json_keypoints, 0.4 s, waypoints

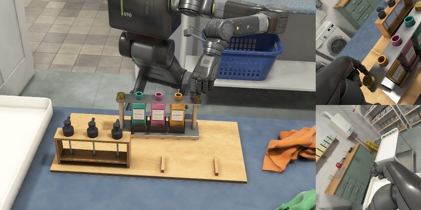R 496 -186 537, 83 53 -18, 50 -85 -17, 96, tips 15 -12 123, 21 106 124, 4 106 125, -13 107 122, -28 104 102. L 410 391 170, 0 0 -100, -100 4 0, 45, tips 15 -6 124, 15 -88 125, 6 -44 74, -10 -40 66, -22 -39 60. Base. Camera 1506 695 933, -75 -31 -59, -40 92 3
{"right": {"points": [396.7, -249.2, 558.0, 467.4, -136.9, 546.5, 525.5, -235.4, 527.1], "thumb": [14.9, -12.0, 123.1], "index": [21.1, 105.6, 124.2], "middle": [3.9, 106.3, 125.3], "ring": [-12.6, 106.7, 121.6], "little": [-28.2, 104.4, 102.2]}, "left": {"points": [410.5, 391.6, 289.8, 377.7, 392.7, 170.0, 442.3, 389.9, 169.7], "thumb": [15.1, -6.0, 124.1], "index": [15.4, -87.6, 125.3], "middle": [6.3, -43.8, 73.9], "ring": [-10.0, -40.1, 65.9], "little": [-21.6, -38.7, 59.7]}, "base": [0.0, 0.0, 0.000]}

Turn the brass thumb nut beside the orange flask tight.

{"right": {"points": [397.2, -249.5, 557.8, 467.9, -137.1, 546.3, 526.0, -235.6, 526.8]}, "left": {"points": [395.4, 389.4, 289.5, 363.8, 390.4, 169.4, 427.9, 388.1, 169.6], "thumb": [15.1, -5.9, 124.5], "index": [15.4, -87.2, 125.2], "middle": [6.3, -43.8, 74.0], "ring": [-10.1, -40.0, 65.8], "little": [-21.4, -38.6, 59.7]}, "base": [-0.1, -0.1, 0.000]}
